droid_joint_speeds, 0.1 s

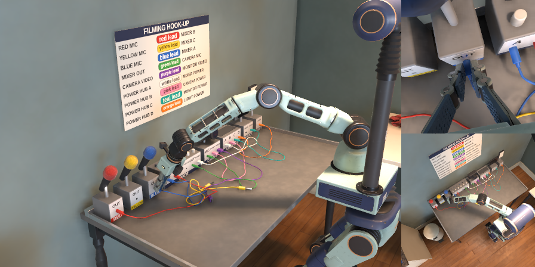R joints -33 61 13 61 -47 41 68, 672 410 57, 51 0 -86, 0 -100 0, 12. Torso joints 333. Base. Camera -371 1453 899, 57 -73 -39, -79 -61 -3

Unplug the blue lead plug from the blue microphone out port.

[-0.02, -0.03, -0.02, 0.06, -0.01, -0.02, 0.04, 1.00, 0.000, 0.000, 0.000, 0.00]
